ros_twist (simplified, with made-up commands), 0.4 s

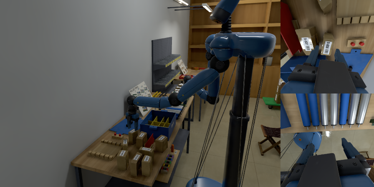R 285 -403 1017, 6 -5 -100, 0 -100 5, 94. L 659 178 979, 0 0 -100, 92 -38 0, 55. Base. Camera 253 1554 1700, 23 -93 -30, -97 -23 -2

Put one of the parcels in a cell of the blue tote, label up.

right_twist: {linear: {x: 0.000, y: 0.000, z: 0.000}, angular: {x: 0.00, y: 0.00, z: 0.00}}
right_gripper: {position: 0.094}
left_twist: {linear: {x: -0.001, y: 0.002, z: -0.054}, angular: {x: 0.00, y: 0.00, z: 0.01}}
left_gripper: {position: 0.055}
cmd_vel: {linear: {x: 0.000, y: 0.000}, angular: {z: 0.000}}
